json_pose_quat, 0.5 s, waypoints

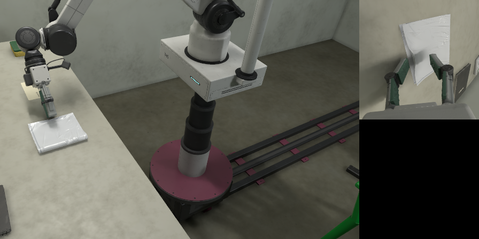R 707 57 920, 0 64 -77, -1 77 64, 45. Base. Camera 870 981 1629, -47 -62 -62, -84 53 10
{"arm": {"position": [0.707, 0.057, 0.920], "rotation": [0.001, -0.002, 0.940, 0.341], "gripper": 0.045}, "base": [0.000, 0.000, 0.000]}

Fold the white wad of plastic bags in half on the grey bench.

{"arm": {"position": [0.685, 0.015, 0.996], "rotation": [0.001, -0.003, 0.940, 0.341], "gripper": 0.080}}
